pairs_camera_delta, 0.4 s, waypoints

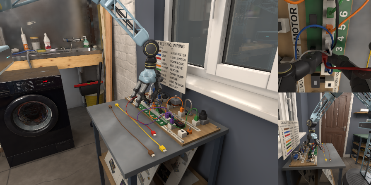R 60 36 945, 0 93 36, -89 17 -43, 5, tips 0 -16 175, 30 94 176, 0 13 178, -30 100 174. Base. Camera 447, -2 -93 -36

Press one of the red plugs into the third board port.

position x=-6 y=+2 z=-4 rotation rx=+0.0 ry=+0.0 rz=-0.1 grip=-5 thumb thumb_x=+0 thumb_y=+21 thumb_z=-10 index index_x=+0 index_y=+0 index_z=+0 middle middle_x=+0 middle_y=-32 middle_z=-18 ring ring_x=+0 ring_y=+0 ring_z=+0 | base forward=+0 left=+0 turn_left=+0.0
